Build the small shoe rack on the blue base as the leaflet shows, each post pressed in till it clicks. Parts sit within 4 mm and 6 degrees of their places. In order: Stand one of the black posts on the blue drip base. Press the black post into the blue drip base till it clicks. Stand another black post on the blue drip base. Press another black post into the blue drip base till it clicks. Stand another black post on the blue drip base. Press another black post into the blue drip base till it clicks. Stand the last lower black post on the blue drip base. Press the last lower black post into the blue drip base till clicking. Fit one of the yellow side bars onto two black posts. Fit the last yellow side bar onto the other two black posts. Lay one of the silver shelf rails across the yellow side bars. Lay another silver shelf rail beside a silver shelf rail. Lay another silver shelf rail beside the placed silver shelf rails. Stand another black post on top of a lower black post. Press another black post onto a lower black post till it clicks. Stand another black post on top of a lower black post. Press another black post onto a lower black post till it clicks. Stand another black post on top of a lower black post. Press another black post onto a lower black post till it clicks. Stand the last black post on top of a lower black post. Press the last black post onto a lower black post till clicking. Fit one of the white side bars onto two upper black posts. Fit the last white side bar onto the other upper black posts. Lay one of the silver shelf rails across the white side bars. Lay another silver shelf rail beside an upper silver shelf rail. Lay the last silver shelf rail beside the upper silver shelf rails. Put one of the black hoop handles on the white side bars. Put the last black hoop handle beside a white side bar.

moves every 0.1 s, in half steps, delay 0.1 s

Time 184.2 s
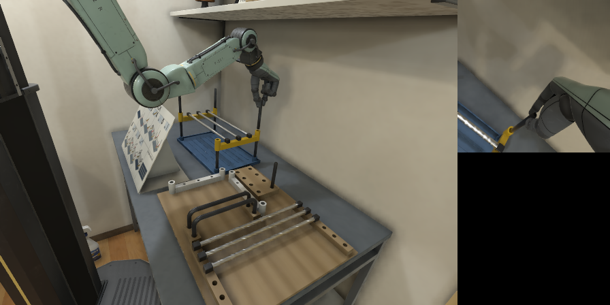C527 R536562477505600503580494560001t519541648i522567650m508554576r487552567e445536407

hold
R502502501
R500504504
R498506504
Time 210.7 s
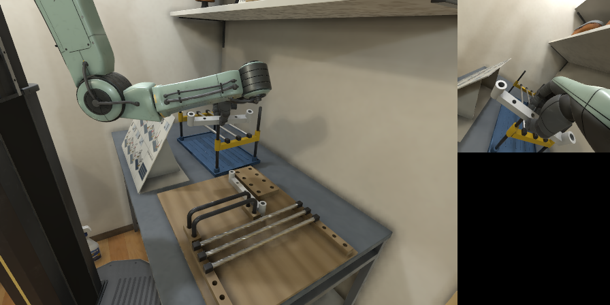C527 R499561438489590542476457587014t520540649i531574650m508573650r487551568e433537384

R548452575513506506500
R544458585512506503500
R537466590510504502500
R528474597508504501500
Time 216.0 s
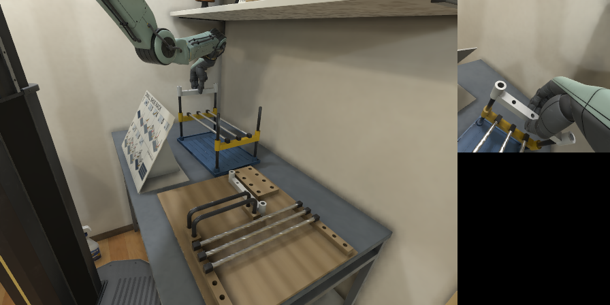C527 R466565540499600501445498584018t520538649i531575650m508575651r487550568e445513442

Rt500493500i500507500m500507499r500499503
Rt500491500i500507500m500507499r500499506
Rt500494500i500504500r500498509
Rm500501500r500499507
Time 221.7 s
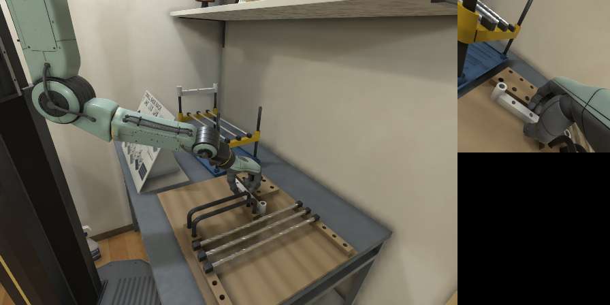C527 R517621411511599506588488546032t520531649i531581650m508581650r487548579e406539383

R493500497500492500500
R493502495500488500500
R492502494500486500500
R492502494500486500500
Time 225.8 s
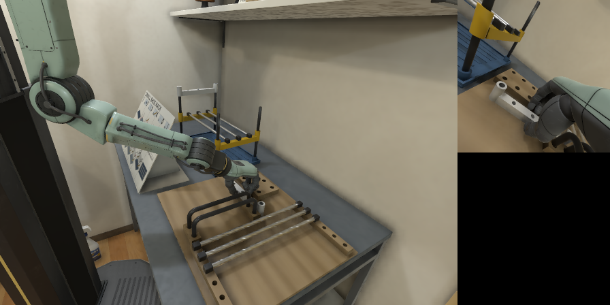C527 R517623411518598511584479550027t520533649i531579650m508579650r487548580e405539383

Rt500505500i500494500m500495500
Rt500505500i500494500m500494500
Rt499500500m500495500
Rt500501499i499498499m500499499
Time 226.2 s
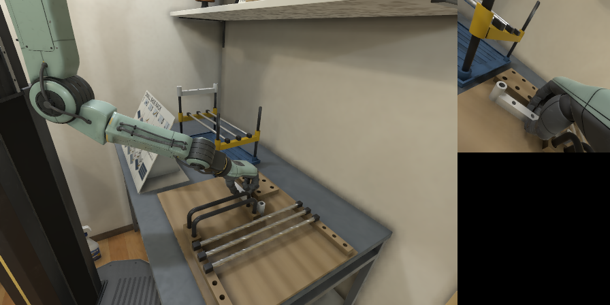C527 R517623411518598511584479550018t520537649i531573651m508574650r487548580e405539383

Rt500509497i499496498m500497498r500500498
Rt501517495i498493497m499495497r500500496
Rt502521494i498490497m499492497
Rr500500496
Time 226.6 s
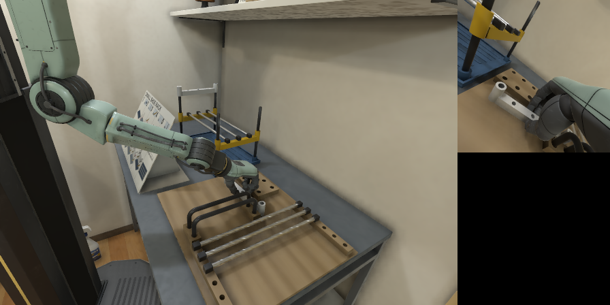C527 R517623411518598511584479550015t519538648i531572650m508573650r487548577e405539383

R500492500r500500497
R500480500r500500497
R500474500500496500500r500500497
R501476503501490503500
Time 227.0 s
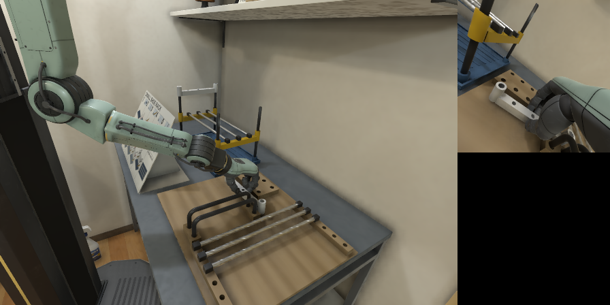C527 R517620411518598511584479551015t519539648i530572650m508573650r487548573e404539383

R507474505500484504500r500501497
R514466508499476506500
R519456512499470506500r500501497
R522450519499468506500
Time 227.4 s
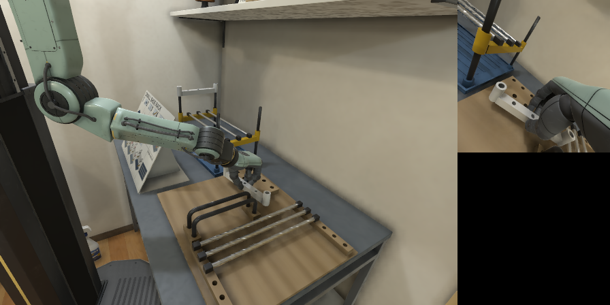C527 R519614413513598513576482563015t519539648i530572650m508573650r487549570e408539383

R526446525499466506500r500501498
R527446529499464506500
R527444534499464506500
R527444538499464506500r500502499
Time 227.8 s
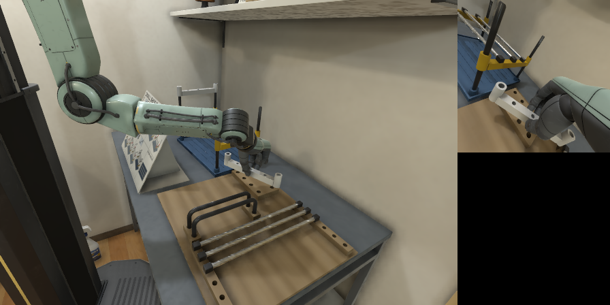C527 R524602418506599514558485580015t519539648i530572650m508573650r487550568e420539383

R525442542500464504500
R524440545502464505500
R520438548502464505500
R519438552501466503500
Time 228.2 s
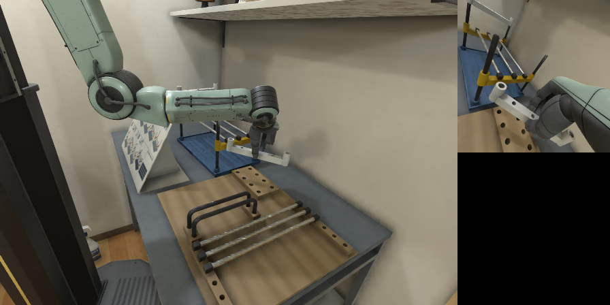C527 R529589427498599515534487593015t519539648i530572650m508573650r487552567e436536384

R515438555501466503500
R509440559503464503500
R502440560504464502500
R494440563502466501500
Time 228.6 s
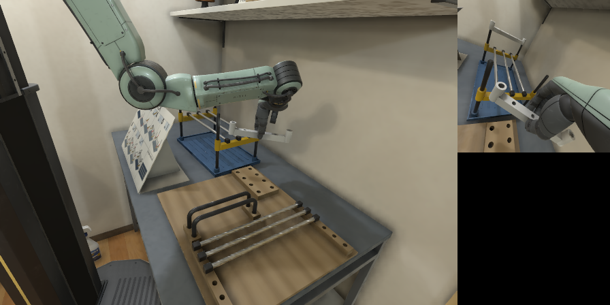C527 R531576440493599514508486599015t519539648i530572650m508573650r487552567e451530388

R487440564502466501500
R477442564504464500500
R465448561505464498500
R453454558505466498500
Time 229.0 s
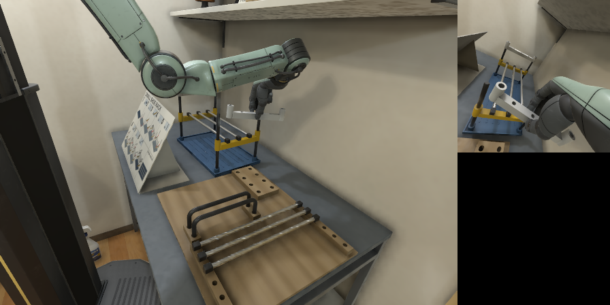C527 R526562455490599514478484596015t519539648i530572650m508573650r487552567e461524397

R445462546507468499500
R441470531508468497500
R453484517508470497500
R480498506508474497500
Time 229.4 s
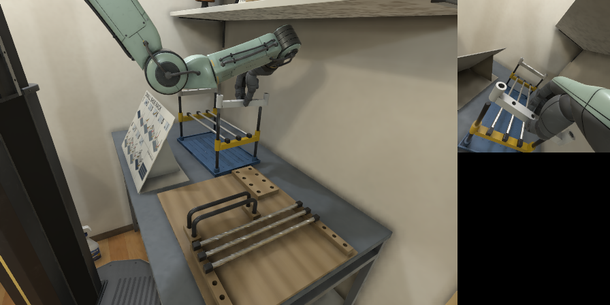C527 R515555463489598516457481589015t519539648i530572650m508573650r487552567e460524401

R499510502505482498500
R508516501
R506514501500496500500
R502506501500498500500
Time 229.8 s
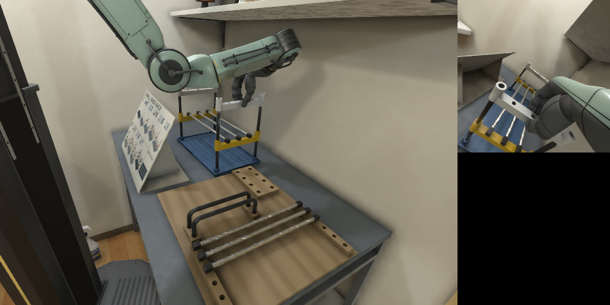C527 R515558464489598517447479582015t519539648i530572650m508573650r487552567e462523402

hold
hold
hold
R500500500498502499500
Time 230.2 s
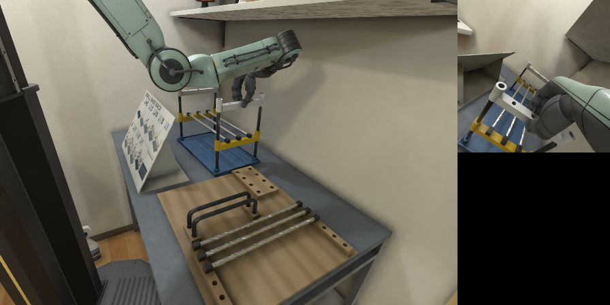C527 R515558464489598517447479582015t519539648i530572650m508573650r487552567e462523402

R500502500496502498500
R498502499494502498500
hold
R498500499498500499500
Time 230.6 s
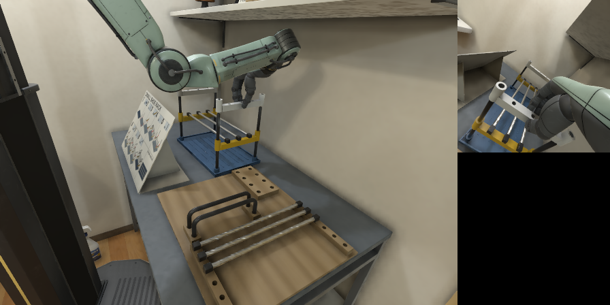C527 R515558464490598515448482584015t519539648i530572650m508573650r487552567e462523402

R500502500
R500504500
R500506500
R500508500
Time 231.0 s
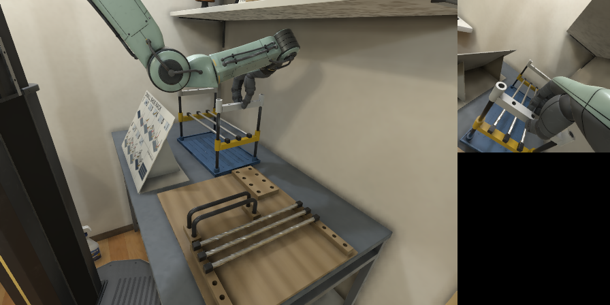C527 R514559464490599514448483584015t519539648i530572650m508573650r487552567e461523403

R500508500
R500508500
R500508500
hold
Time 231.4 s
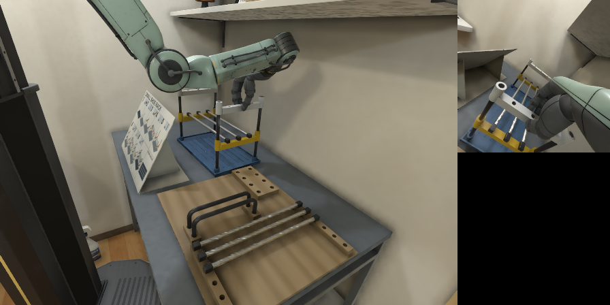C527 R515561464490599514448483584015t519539648i530572650m508573650r487552567e461523402

hold
hold
R500504500
R500510500
R500512500
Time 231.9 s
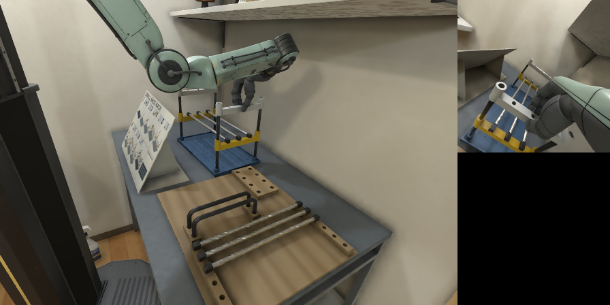C527 R514562464490599514448483584015t519539648i530572650m508573650r487552567e461524402

R500510500
R500508500
R500508500t502514496i499493498m500494498
R500506500t501505499i500497499m500498499
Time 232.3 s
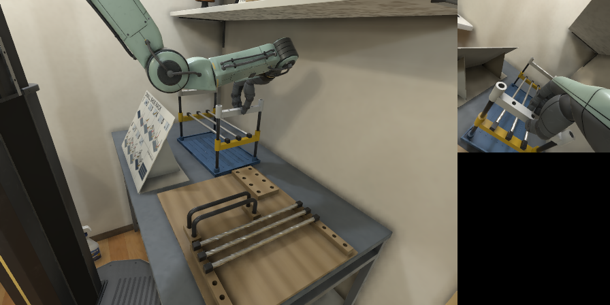C527 R515564464490599514448483584015t519539648i530572650m508573650r487552567e461524402

Rt500499500i500501500m500501500
hold
Ri500501500m500501500
Rt500499500i500501500m500501500
Rt500497500i500503500m500503500
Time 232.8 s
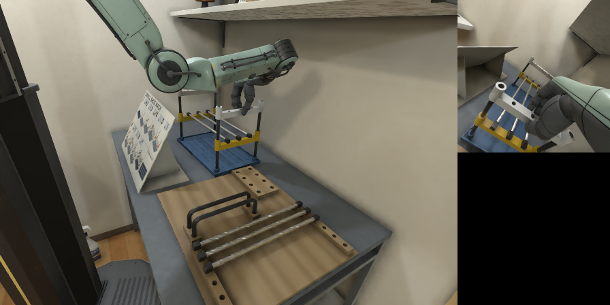C527 R515565464490599514448483584019t519536649i531574650m508575650r487552567e461524402

Rt500494500i500507500m500506500r500498503
Rt500495500m500505500r500497507
Rt500498500i500504500r500497509
Rr500498508
